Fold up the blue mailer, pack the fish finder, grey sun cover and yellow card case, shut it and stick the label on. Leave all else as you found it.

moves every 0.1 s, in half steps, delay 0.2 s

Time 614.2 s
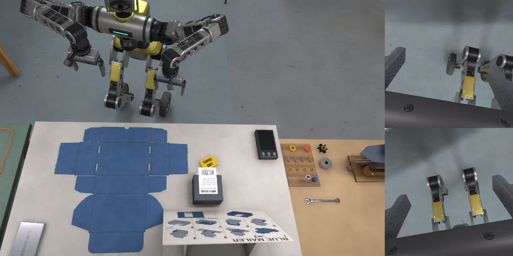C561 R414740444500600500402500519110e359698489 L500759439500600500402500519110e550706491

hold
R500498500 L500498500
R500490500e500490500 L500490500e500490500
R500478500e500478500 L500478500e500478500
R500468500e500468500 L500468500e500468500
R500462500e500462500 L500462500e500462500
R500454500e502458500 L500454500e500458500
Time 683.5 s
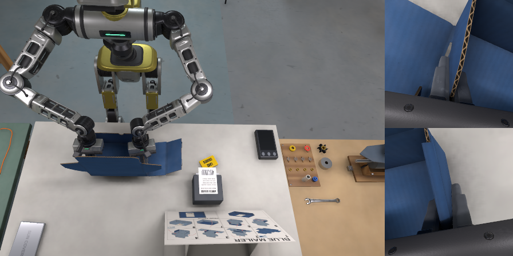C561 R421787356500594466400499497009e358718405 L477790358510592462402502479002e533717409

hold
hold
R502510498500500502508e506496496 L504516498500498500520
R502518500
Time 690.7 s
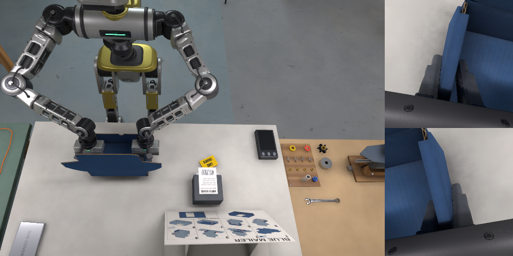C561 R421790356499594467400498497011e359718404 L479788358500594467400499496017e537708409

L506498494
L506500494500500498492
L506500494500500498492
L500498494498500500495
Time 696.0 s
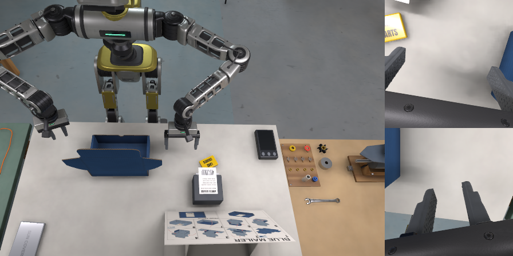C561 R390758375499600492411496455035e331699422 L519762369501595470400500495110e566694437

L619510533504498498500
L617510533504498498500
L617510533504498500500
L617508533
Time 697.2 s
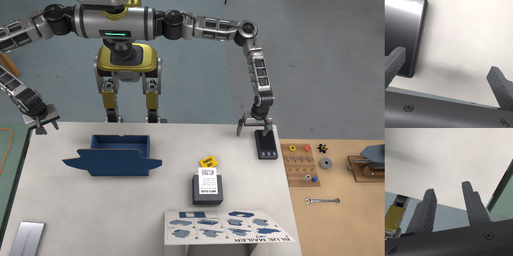C561 R382757380498600499416498446035e328698427 L597768391501597477400499493110e575695470

L567504519
hold
L502500500
L500500500
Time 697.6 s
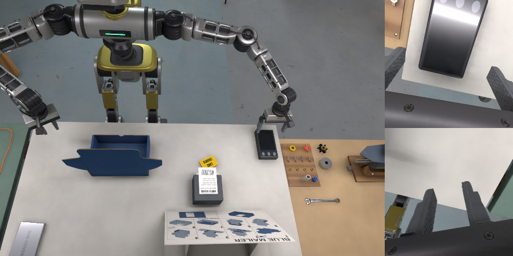C561 R382757380498600499416498446035e328698427 L619769397501598479400499492110e575696463

hold
hold
L500500498
hold
hold
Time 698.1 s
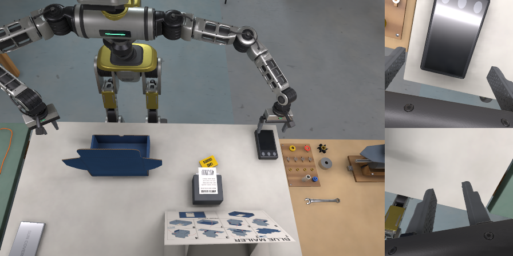C561 R382758380498600499416498446035e328698427 L619769397502598479400500492110e575696463

hold
L498532492500504500500
L497566486500508500500
L497578484
L501572486500502500500
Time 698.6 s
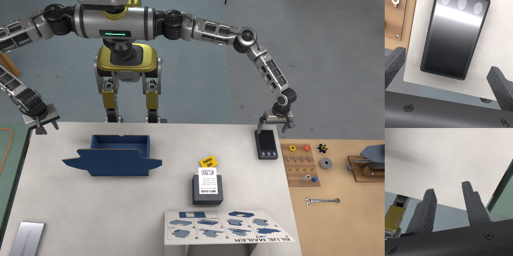C561 R382757380498600499416498446035e328698427 L619772396501598479400500493110e575697461

L500556488
L500540490
L500522496
hold
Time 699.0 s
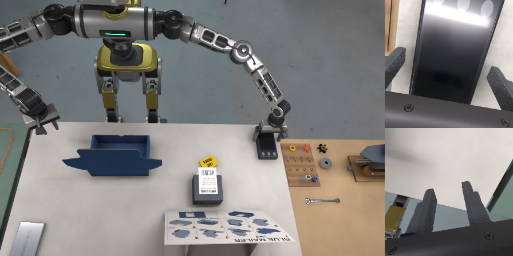C561 R382758380498600499416498446035e328698427 L618787393500598479400500496110e571705451

hold
hold
L500500500500500500460
L500500500500500500460
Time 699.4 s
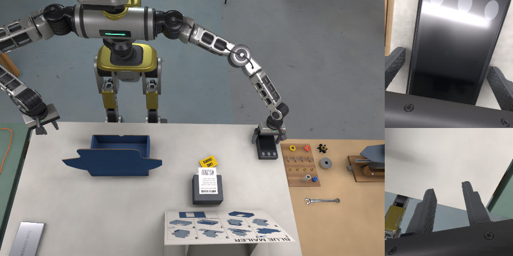C561 R382758380498600499416498446035e328698427 L618790393501598479400500496110e571707450

L500500500500500500460
L500500500500500500490
L500490500500500500490
L500446498500500500490
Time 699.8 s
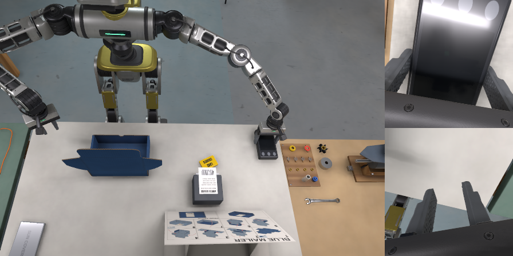C561 R382758380498600499416498446035e328698427 L618790393501598479400500496089e571707450

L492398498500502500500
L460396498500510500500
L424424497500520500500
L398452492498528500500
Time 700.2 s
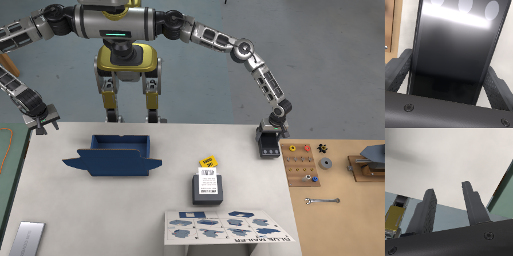C561 R382758380498600499416498446035e328698427 L618779392501598480400500497090e573701455

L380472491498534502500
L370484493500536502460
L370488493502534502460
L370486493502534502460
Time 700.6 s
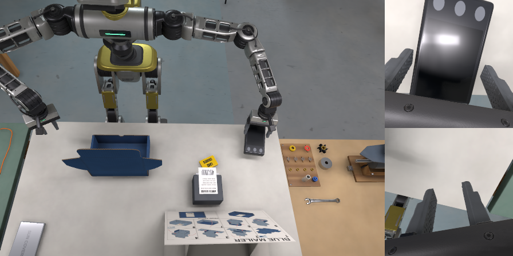C561 R382758380498600499416498446035e328698427 L597767391497598479401501517091e575695468

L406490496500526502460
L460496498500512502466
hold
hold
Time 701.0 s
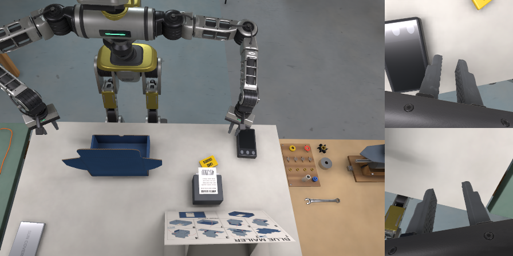C561 R382758380498600499416498446035e328698427 L571764390493598480408501539011e575694471

L548510500512478496540
L596520502522458495540
L612526503526450495540
L604524502526452495540
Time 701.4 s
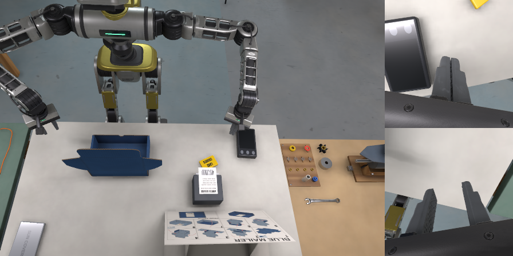C561 R382758380498600499416498446035e328698427 L575765390494599484406500534015e575695469

L562514500516472497540
L520504501504490498529
L504498502500498498500
hold
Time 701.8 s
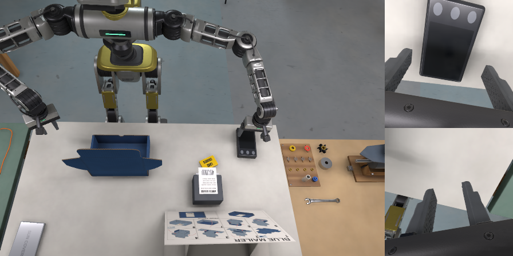C561 R382758380498600499416498446035e328698427 L595770390499600500400499504095e574698457

L500506498
L498536500
L498566500
L498576500
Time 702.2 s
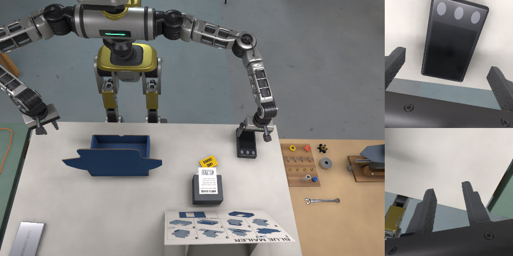C561 R382758380498600499416498446035e328698427 L595770390500600500400500503110e574698457

L498572500
L500558500
L500542500
L500522500
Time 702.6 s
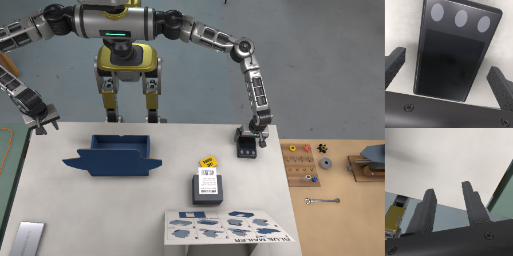C561 R382758380498600499416498446035e328698427 L595785390500600500400500503110e572702453

L500506500
hold
hold
hold
hold
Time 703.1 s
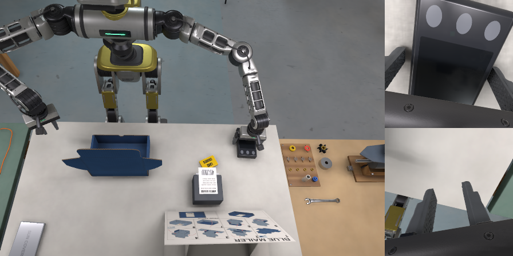C561 R382758380498600499416498446035e328698427 L595791390500600500400500503110e571705451

L500500500500500500460
L500500500500500500460
L500500500500500500460
L500500500500500500490
L500472500500500500490
L498420500500500500490e513464523
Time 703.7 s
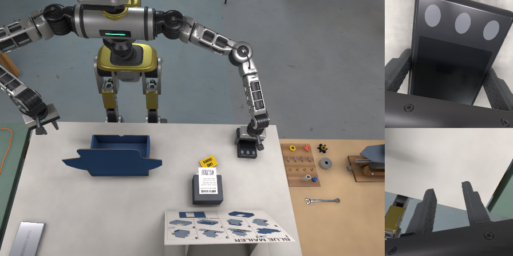C561 R382758380498600499416498446035e328698427 L595791390500600500400500503089e571705451

L478394499498506500500
L440404500500518500500
L410434498500528500500
L388462498500532500500
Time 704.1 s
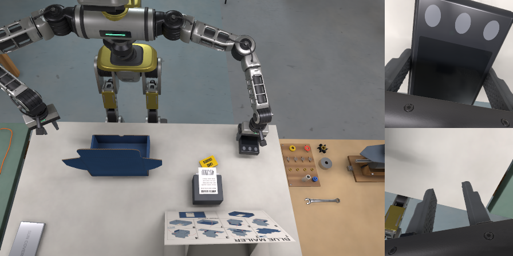C561 R382758380498600499416498446035e328699427 L593777390500600500400500505089e573699456

L378476499500536500500
L376478499500538500500
L376480497500536502500
L374482497502536502500
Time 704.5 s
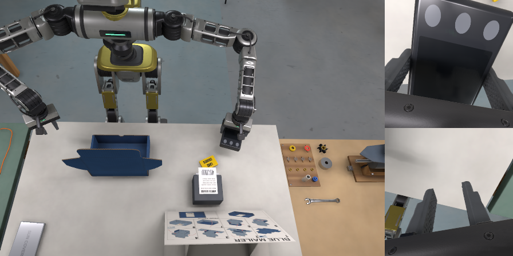C561 R382758380498600499416498446035e328699427 L570767390501600500404501528089e574696461

L376484493502538502500e490500454
L376488487500538502500e483498437
L377492479500536500500
L379498471500536500500
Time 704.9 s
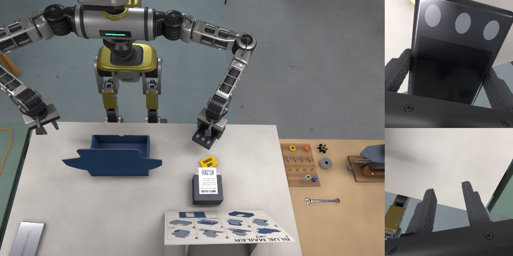C561 R382757380498600499416498446035e328698427 L542764390500600500416500554089e573697454

L381500467500536502500
L381500467500536502500
L381500465500536500500
L381502465500536500500e425506413
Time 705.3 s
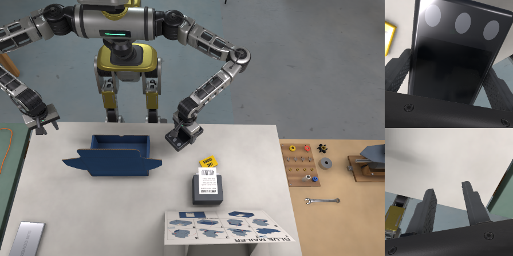C561 R382758380498600499416497446035e328698427 L515763384500600500434500575089e565699435

L381502467498536500500e419502421
L381500467498536502500e409504426
L381500465500536502500e403504434
L381500465500536500500
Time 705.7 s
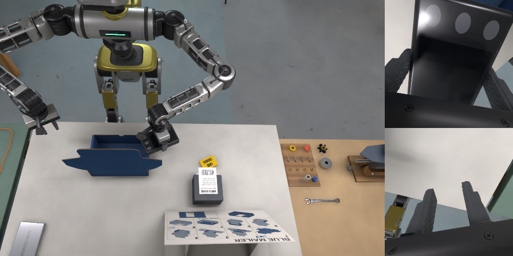C561 R382758380498600499416497446035e328698427 L489764376501600500458500591089e548701416

L381500465498536500500
L381500467498534502500
L409500474498526502500
L458498488
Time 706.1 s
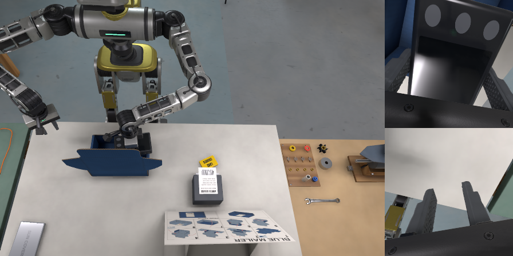C561 R382758380498600499416497446035e328698427 L462765369501600501485499599089e525702403

L494498496
L504498498500500500500
hold
hold
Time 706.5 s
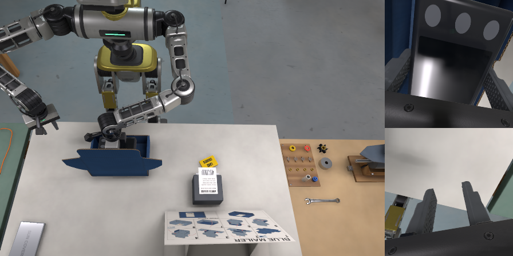C561 R382758380498600499416498446035e328698427 L450765365500600500496500600090e513703400

L502526500
L504556500
L504572500e496530506
L502570498e492530506
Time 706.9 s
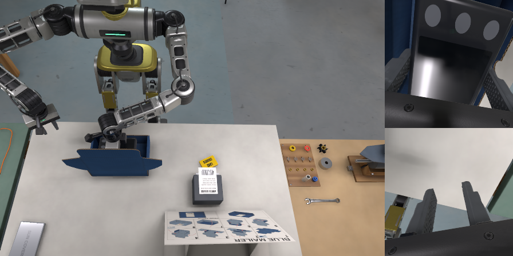C561 R382758380498600499416498446035e328698427 L450767365500600500497500600089e513704400

L500566500e488532506
L500560502e488530506
L500542500e494520506
L500524500
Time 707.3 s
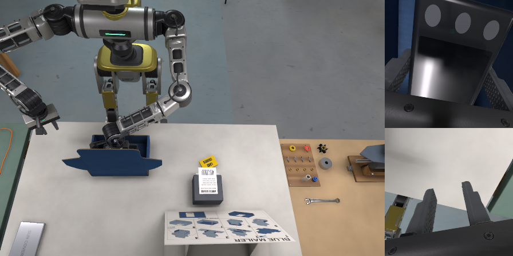C561 R382758380498600499416498446035e328698427 L451783365500600500497500600089e511712401

L500508500
L500502500500500500511
hold
hold
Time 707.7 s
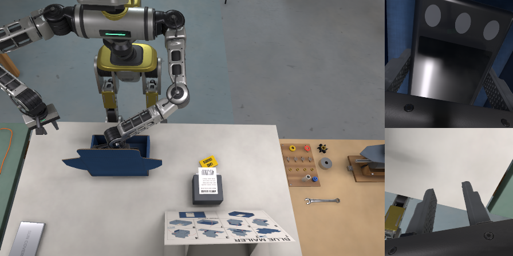C561 R382758380498600499416498446035e328698427 L451790365500600500497500600090e510715402

hold
hold
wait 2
R500500508 L500462500
R499498514 L500426500
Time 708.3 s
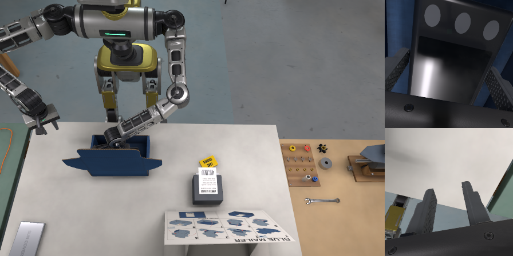C561 R382758380498600499416498446035e328698427 L451790365500600500497500600100e509715402

R499498518 L500412500
R499500520 L500414502
R499500520 L506416504e518452495
R499500520 L516422513
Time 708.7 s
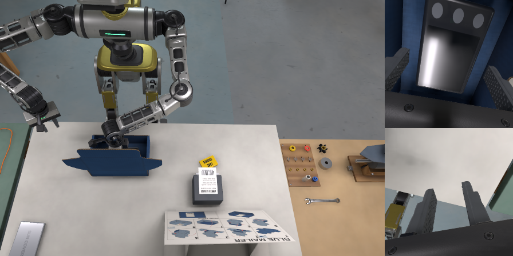C561 R382757383498600499416497446035e327698428 L451775365500600500497500600100e512709401

R499500520 L541440536
R499500520 L564462559
R499500520 L579482571
R499500518 L583494575
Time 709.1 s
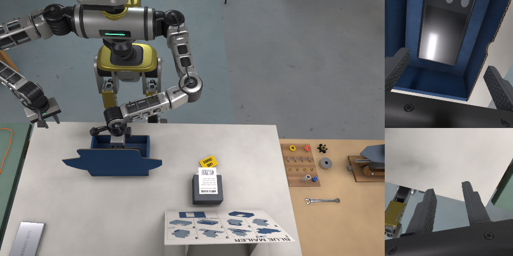C561 R382757387498600499416498446035e325698431 L457760371500600500497500600100e520701401

R499500518 L585498577e592492550
R499500520 L585498577
R499500520 L585500577
R499500518 L579500571
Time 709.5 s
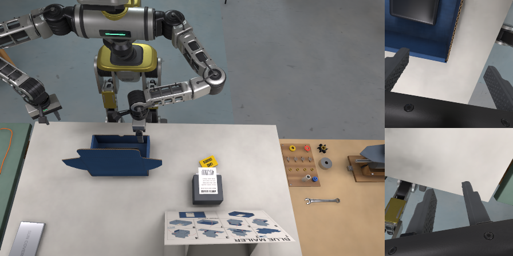C561 R382757392498600499416498446035e324698433 L475757387500600499497501600100e541699410

R500500510 L548500544
L515502517502500500500
hold
R500500500
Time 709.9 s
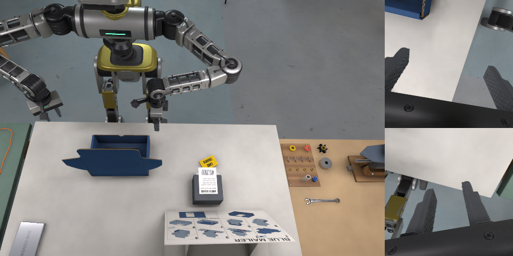C561 R382757395498600499416497446035e323698436 L489757400500600499497501600100e557698423

hold
hold
B504500504
B517500514
R500500498 B532501526
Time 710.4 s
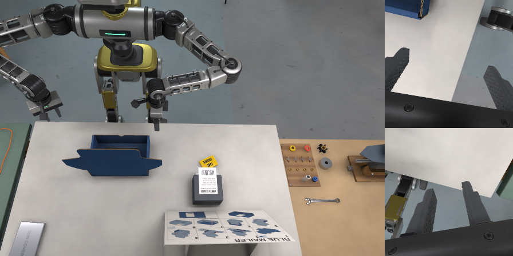C561 R381757395498600499416498446035e323698435 L489757400500600500497500600100e557698423

B543501534
L502502496 B545501535
B537501530
B522501518
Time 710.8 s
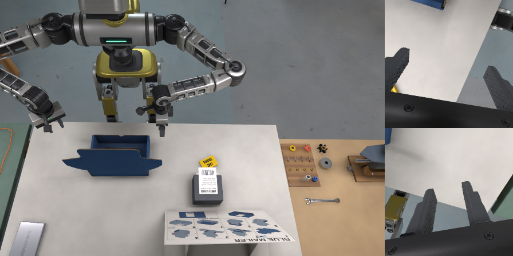C561 R389757378498600499420498441035e327698415 L495757391500600500490500599100e562698419

hold
L497498504
hold
hold
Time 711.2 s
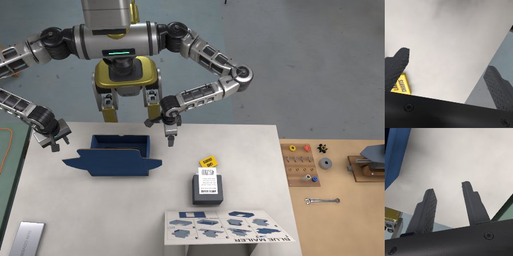C561 R396757364498600499423498436035e333698397 L502758382500600500484500599100e566698415

hold
hold
R459526503491516490540 L530500503500506500500
R422552495481530483540 L562500506500514500500
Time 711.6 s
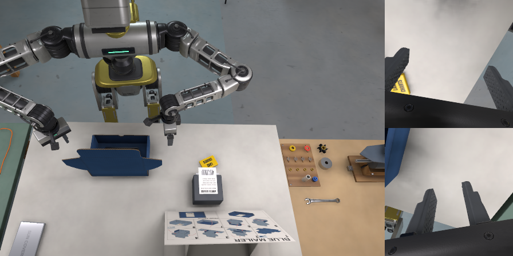C561 R396757365498600499423498436035e332698398 L502757383500600500484500599100e566698416

R428546459476534484540 L569498510500516500500
R458528416476534486540 L565498509500514500500
R483514386479530490533 L542502503500510500500
R498502378481524493500 L512500500
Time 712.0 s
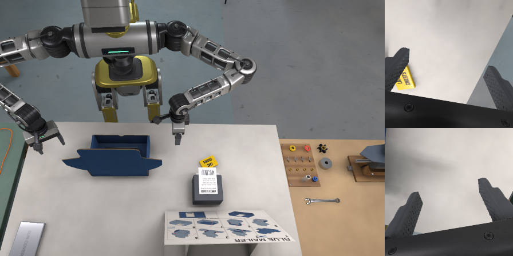C561 R384765361506599486413499451077e325697412 L512757385500600500492500600100e571697425

R505498375481524493500
R505498373481524493500e535512439
R499504374481524495500
R493510375478526496500
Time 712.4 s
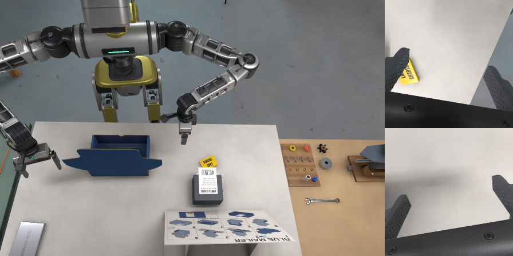C561 R382767335508595470405499470110e329700403 L517757385500600500497500600100e574697430

R482520379478526498500
R472528382478526498500
R467532383476526498500
R470530391478526498500e556524455
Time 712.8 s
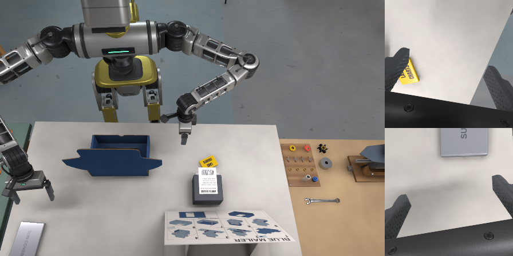C561 R380769308504589455401499489110e338704391 L517757385500600500496500600100e573697430

R483518434486516500500
L502500500
R500498498
hold
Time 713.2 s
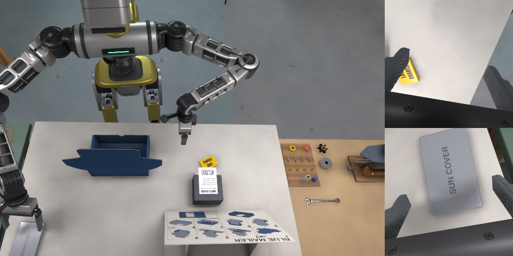C561 R374776286497582443400500506110e349709382 L517757385500600500496500600100e573697430

R501504496
R501526484
R499548469
R498556463
